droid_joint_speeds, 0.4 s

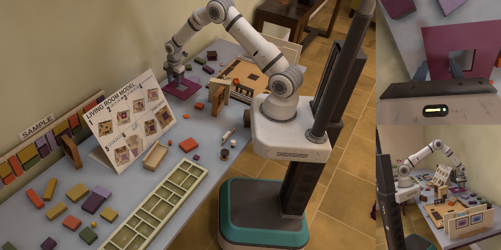R joints 33 53 88 0 39 -91, 565 -331 44, 0 0 -100, -84 54 0, 50. Torso joints 572. Base. Camera 382 1147 1102, 5 -73 -68, -100 -8 1

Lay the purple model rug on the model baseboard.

[0.36, -0.10, 0.01, -0.03, 0.10, 0.18, 0.58, 0.000, 0.000, 0.000, 0.000]
